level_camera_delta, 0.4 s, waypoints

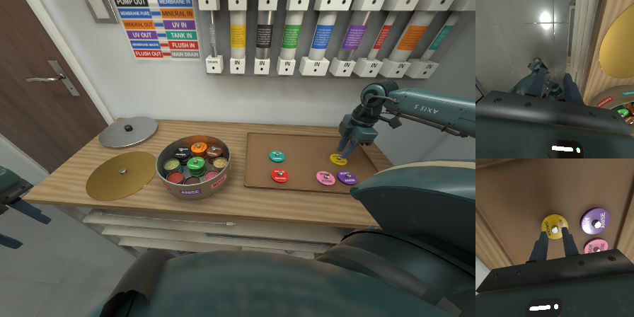R 378 381 425, 0 100 0, -2 0 -100, 28. L -393 301 119, 1 100 0, 32 0 95, 36. Base. Head -26 44. Camera 1250, 0 70 72, 100 0 0

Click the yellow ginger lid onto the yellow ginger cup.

R500523500 L500500500 B500500500
